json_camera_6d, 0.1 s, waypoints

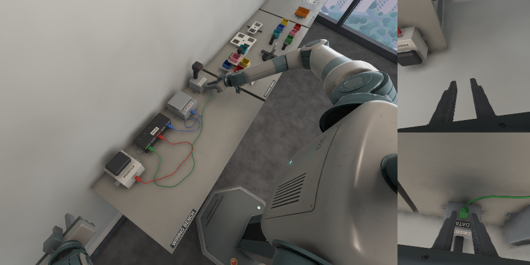R 57 -297 1168, -64 -3 77, -54 73 -42, 30. L -403 273 542, -62 -2 78, -55 72 -42, 30. Base. Camera 935, 4 -48 -88
{"right": {"position": [0.057, -0.297, 1.168], "rotation": [0.549, 0.685, 0.479, -0.543, 0.728, -0.419], "gripper": 0.030}, "left": {"position": [-0.403, 0.273, 0.542], "rotation": [0.556, 0.690, 0.463, -0.549, 0.723, -0.419], "gripper": 0.030}, "base": [0.000, 0.000, 0.000]}

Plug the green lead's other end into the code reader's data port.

{"right": {"position": [0.091, -0.302, 1.115], "rotation": [0.543, 0.687, 0.483, -0.546, 0.726, -0.419], "gripper": 0.030}, "left": {"position": [-0.403, 0.273, 0.542], "rotation": [0.557, 0.689, 0.464, -0.549, 0.724, -0.417], "gripper": 0.030}, "base": [0.000, 0.000, 0.001]}
